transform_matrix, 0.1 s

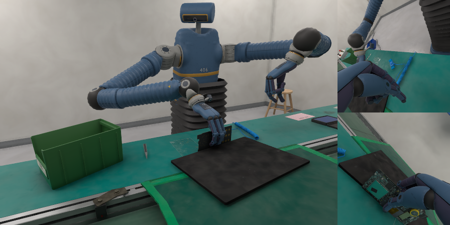R 744 -306 24, 19 3 -98, 97 16 19, 3, tips 16 37 145, 22 54 140, 5 56 140, -10 55 138. L 741 0 150, 7 12 -99, 50 86 14, 0, tips 17 -30 144, 15 -56 142, 6 -32 79, -9 -32 71. Camera 1384 -705 358, -91 32 -28, 34 94 -5
right matrix: -0.160 0.969 0.188 0.744 0.987 0.156 0.034 -0.306 0.003 0.191 -0.982 0.024; gripper: 0.003; thumb: 0.016 0.037 0.145; index: 0.022 0.054 0.140; middle: 0.005 0.056 0.140; ring: -0.010 0.055 0.138
left matrix: -0.864 0.497 0.075 0.741 0.503 0.856 0.116 0.000 -0.006 0.138 -0.990 0.150; gripper: 0.000; thumb: 0.017 -0.030 0.144; index: 0.015 -0.056 0.142; middle: 0.006 -0.032 0.079; ring: -0.009 -0.032 0.071

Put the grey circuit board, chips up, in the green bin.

right matrix: -0.160 0.969 0.188 0.743 0.987 0.156 0.035 -0.307 0.004 0.191 -0.982 0.024; gripper: 0.000; thumb: 0.016 0.046 0.144; index: 0.022 0.047 0.139; middle: 0.005 0.051 0.140; ring: -0.010 0.052 0.137
left gripper: 0.002; thumb: 0.015 -0.026 0.144; middle: 0.006 -0.034 0.080; ring: -0.009 -0.031 0.070
